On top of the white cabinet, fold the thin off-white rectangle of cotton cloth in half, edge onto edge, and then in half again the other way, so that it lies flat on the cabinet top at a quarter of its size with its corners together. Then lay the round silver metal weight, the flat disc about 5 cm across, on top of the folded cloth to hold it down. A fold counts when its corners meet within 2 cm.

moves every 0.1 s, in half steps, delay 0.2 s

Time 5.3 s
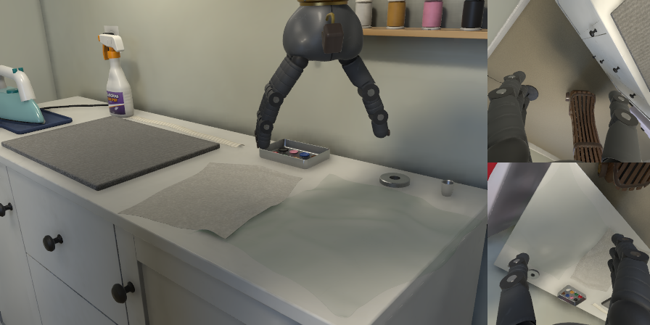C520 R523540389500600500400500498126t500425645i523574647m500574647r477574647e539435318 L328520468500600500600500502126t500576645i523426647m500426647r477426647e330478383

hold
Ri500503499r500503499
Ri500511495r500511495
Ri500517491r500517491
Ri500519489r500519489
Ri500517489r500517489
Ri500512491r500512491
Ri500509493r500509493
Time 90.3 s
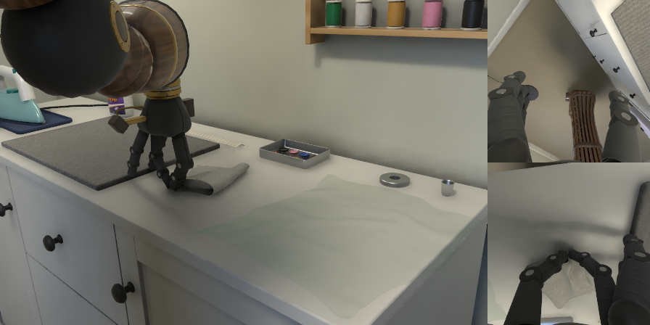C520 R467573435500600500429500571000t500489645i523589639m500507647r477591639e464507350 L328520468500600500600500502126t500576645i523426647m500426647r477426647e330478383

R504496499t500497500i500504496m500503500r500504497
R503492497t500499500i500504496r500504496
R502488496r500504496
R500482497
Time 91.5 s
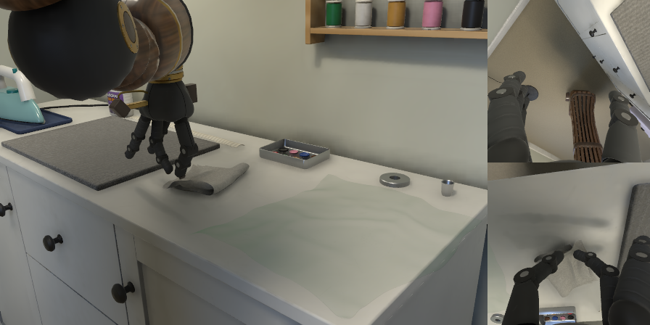C520 R469567434500600500429500571014t500483645i523599632m500515646r477595635e466507348 L328520468500600500600500502126t500576645i523426647m500426647r477426647e330478383

L499500501
Rr500504496 L497500500
R499498499r500504497
R500498497t500498500m500502500
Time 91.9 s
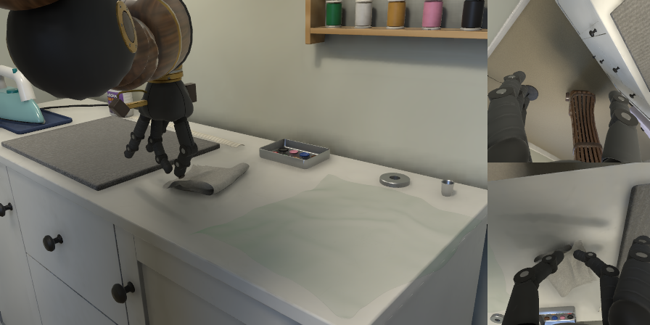C520 R469567434500600500429500571014t500483645i523599632m500515646r477599632e465507348 L328520468500600500600500502126t500576645i523426647m500426647r477426647e330478383

R510496496500492500500t500493500m500507500r500504496
R523492498500480500500r500502498
R533492497500472500500 L501500501
R540498495500468500500
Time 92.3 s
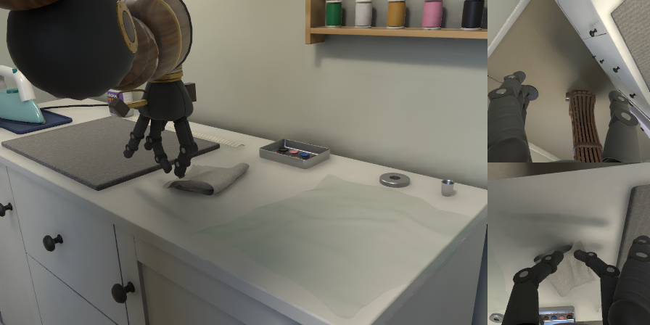C520 R470566434500600500426500567020t500480645i523599632m500518646r477602629e467506348 L328520468500600500600500502126t500576645i523426647m500426647r477426647e330478383

R531506495500476500500
R516514496500488500500
R506520497 L501498499
R504520499500498500500 L500500500
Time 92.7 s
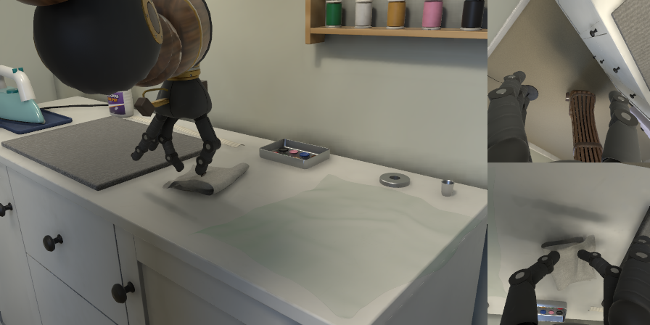C520 R476566433500600500415500552027t500476645i523599632m500522646r477603629e471506348 L328520468500600500600500502126t500576645i523426647m500426647r477426647e330478383

R506516497
R509510495
R510506493 L500498500
R510502493
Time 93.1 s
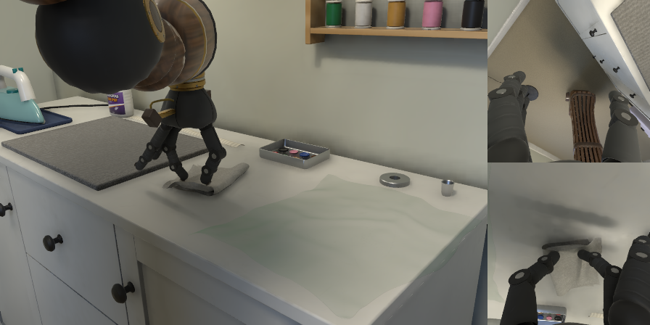C520 R478570433500600500413500550028t500476645i523599632m500522646r477603629e472506347 L328520468500600500600500502126t500576645i523426647m500426647r477426647e330478383

R507502496 L499498499
hold
hold
hold
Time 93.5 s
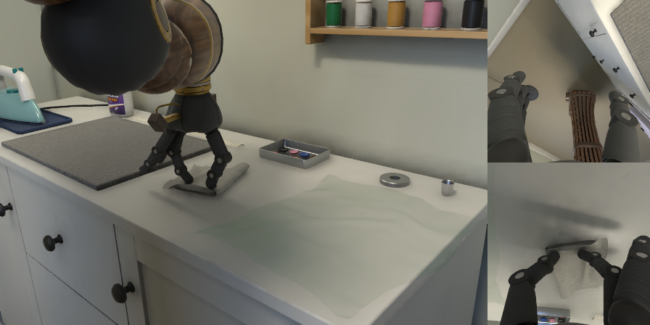C520 R480571432500600500413500550028t500476645i523599632m500522646r477603629e473506346 L328520468500600500600500502126t500576645i523426647m500426647r477426647e330478383

R503498497500498500500
R507500493500494500500
R510502490500492500500
R510502490500492500500
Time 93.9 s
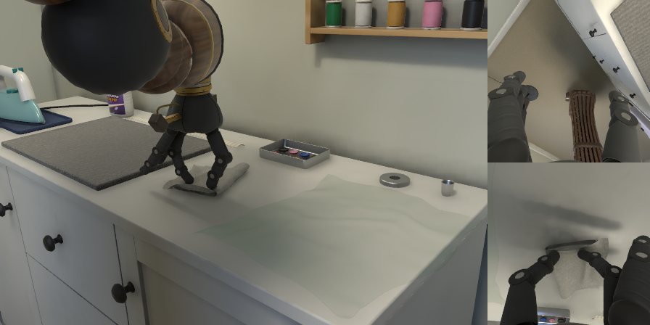C520 R480571432500600500413500550028t500476645i523599632m500522646r477603629e473506346 L328520468500600500600500502126t500576645i523426647m500426647r477426647e330478383

R507500493500494500500 L500498497
hold
R499498501
R497500503
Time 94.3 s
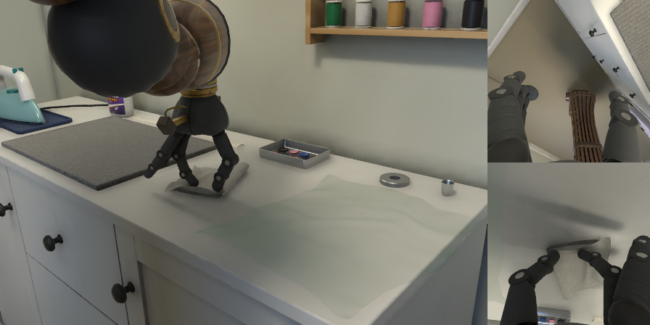C520 R483572430500600500411500545028t500476645i523599632m500522646r477603629e475506345 L329520467500600500600500502126t500576645i523426647m500426647r477426647e330478383

hold
hold
hold
hold
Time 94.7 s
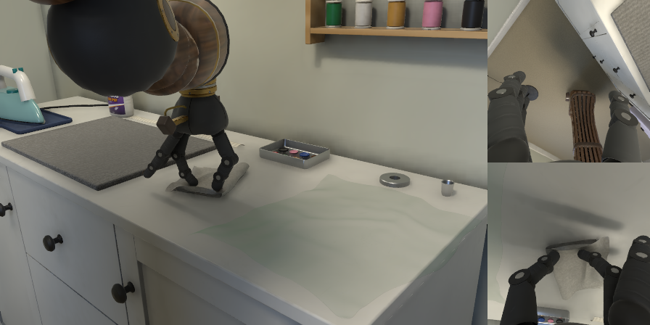C520 R482572430500600500410500544028t500476645i523599632m500522646r477603629e475506345 L328520468500600500600500502126t500576645i523426647m500426647r477426647e330478383

R504500496
R504500496
hold
hold
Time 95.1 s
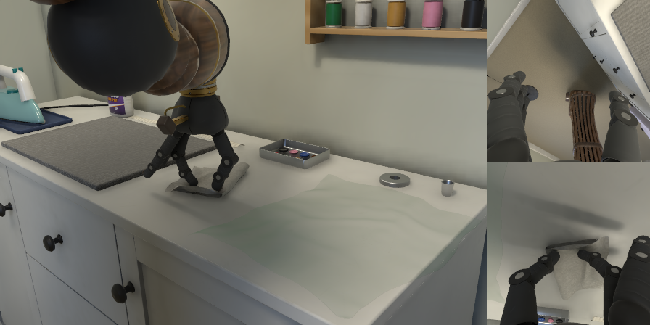C520 R483572430500600500410500545028t500476645i523599632m500522646r477603629e475506345 L328520468500600500600500502126t500576645i523426647m500426647r477426647e330478383

R501486499
R501472499
R504464499
R507462496
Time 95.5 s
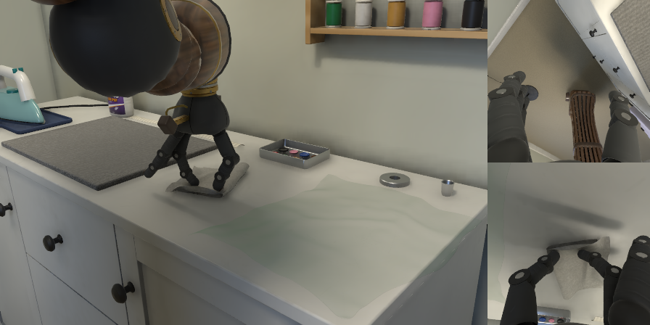C520 R483570430500600500411500545028t500476645i523599632m500522646r477603629e476506344 L328520468500600500600500502126t500576645i523426647m500426647r477426647e330478383

R510458493 L500498497
R513460493 L503498500
R513476496
hold
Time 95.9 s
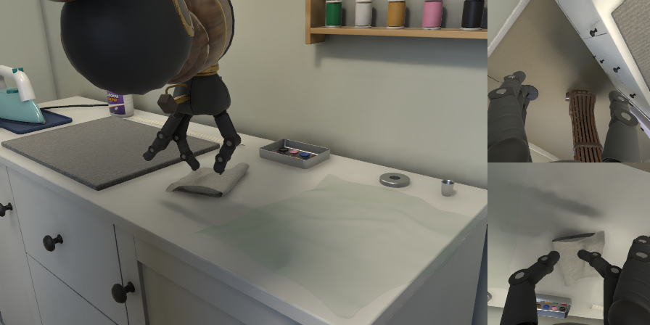C520 R484561429500600500410500544028t500476645i523599632m500522646r477603629e480505343 L328520467500600500600500502126t500576645i523426647m500426647r477426647e330478383

hold
hold
hold
hold
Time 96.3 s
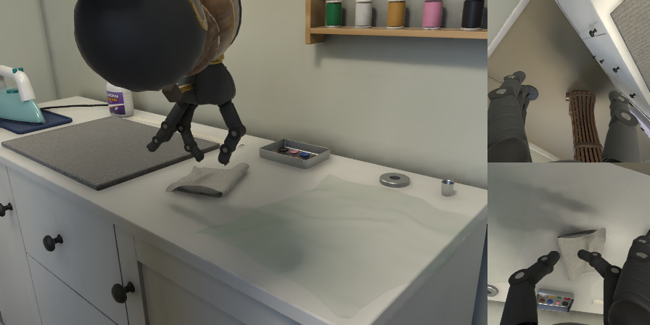C520 R486560429500600500411500545028t500476645i523599632m500522646r477603629e480505343 L328520468500600500600500502126t500576645i523426647m500426647r477426647e330478383

R499498501
R487502504500498500500t500505500m500495500
R470508509500494500500
R453512514500490500500t500505500
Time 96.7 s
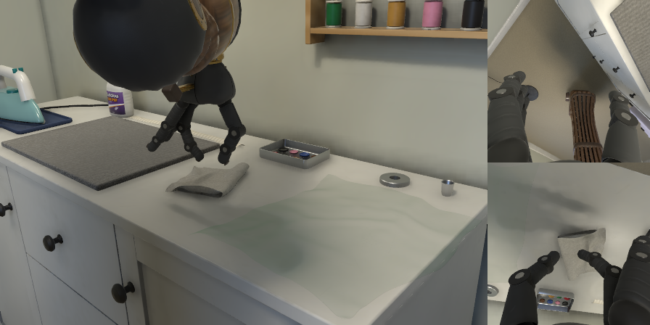C520 R485560429500600500410500544028t500476645i523599632m500522646r477603629e479505343 L328520468500600500600500502126t500576645i523426647m500426647r477426647e330478383

R444512517500488500500
R446516516500490500500t500508497i500502498m500488496r500498502 L499500501
R453520514500492500500t500503500i500504497m500497500r500500501
R469522508501494499500t500508497i500503498m500489496r500498502
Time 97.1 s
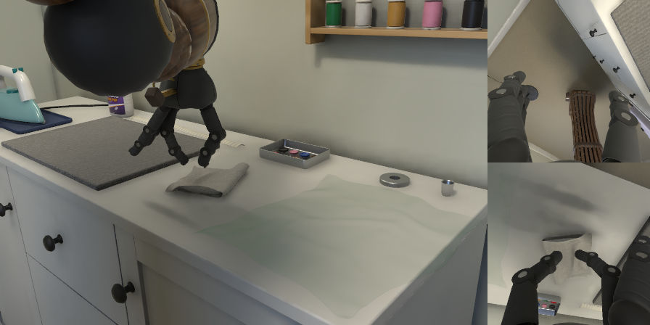C520 R475562432500600500407500538018t500481645i523599632m500517646r477603629e470506347 L328520468500600500600500502126t500576645i523426647m500426647r477426647e330478383

R486526502t500499501i500504496m500504502r500500499 L500498497
R496524501
Ri500503498r500502498 L500500500
R499502501i500502498r500502498
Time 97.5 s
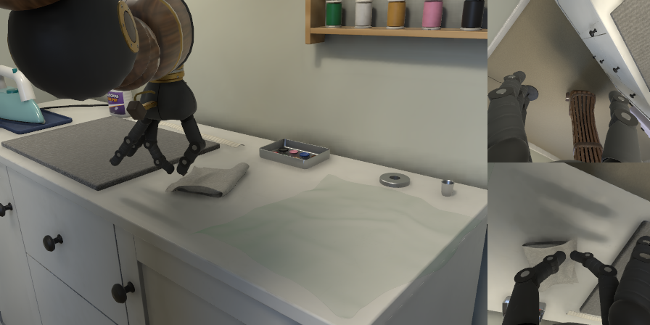C520 R469568433500600500406500535006t500486643i523600631m500511645r477600631e465507348 L328520468500600500600500502126t500576645i523426647m500426647r477426647e330478383

Ri500504497m500501500
Ri500502499
hold
R503500497
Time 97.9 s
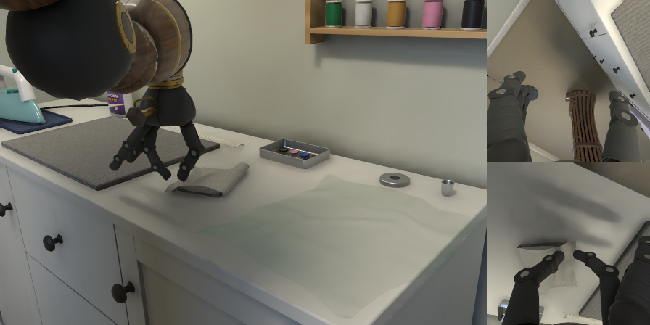C520 R469569434500600500406500535013t500484645i523603629m500515646r477599633e465507348 L328520468500600500600500502126t500576645i523426647m500426647r477426647e330478383

R504502496r500503498
R504508496500500503500
R503510497r500504496
R502508496500498500500
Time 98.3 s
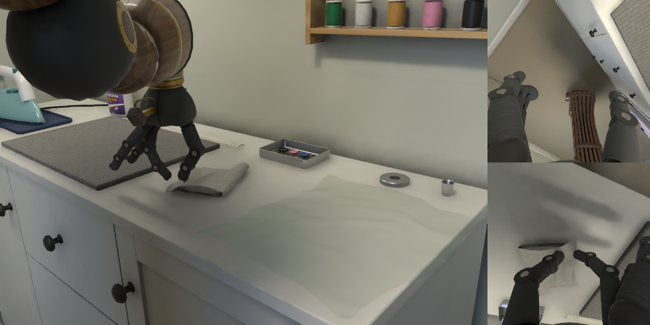C520 R469569434500600500406500535013t500484645i523602629m500515646r477599632e466507348 L328520468500600500600500502126t500576645i523426647m500426647r477426647e330478383

R502506496r500502498 L499498499
R501508499 L501498501
R503508500 L503500503
R501506501
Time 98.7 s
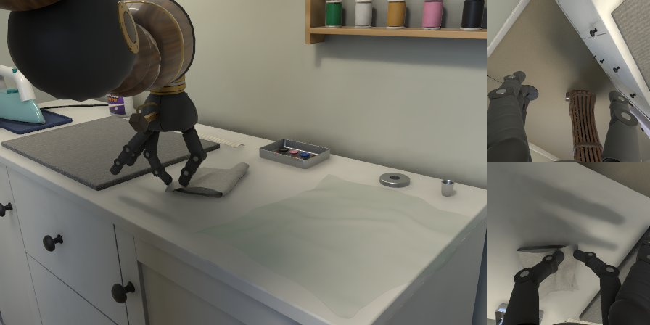C520 R470571433500600500406500534013t500484645i523602629m500515646r477602629e466507348 L328520467500600500600500502126t500576645i523426647m500426647r477426647e330478383

R500504500
R499502499
R499502499
hold
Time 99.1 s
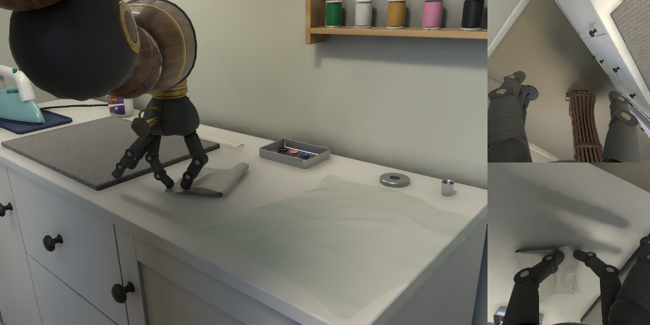C520 R470573433500600500406500534013t500484645i523602629m500515646r477603629e466507348 L328520468500600500600500502126t500576645i523426647m500426647r477426647e330478383

R499500501
hold
hold
hold
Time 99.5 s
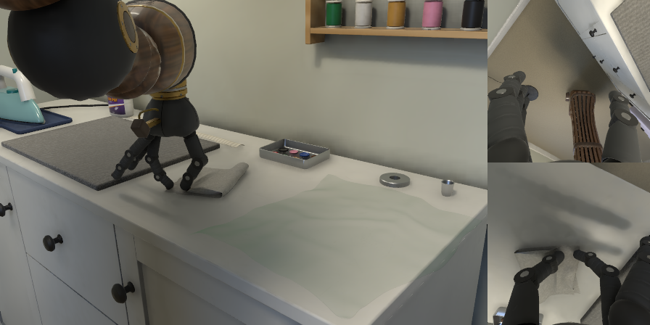C520 R470573433500600500406500534013t500484645i523602629m500515646r477603629e466507348 L328520468500600500600500502126t500576645i523426647m500426647r477426647e330478383

hold
R500502497t500499501
R500504500
R499506501
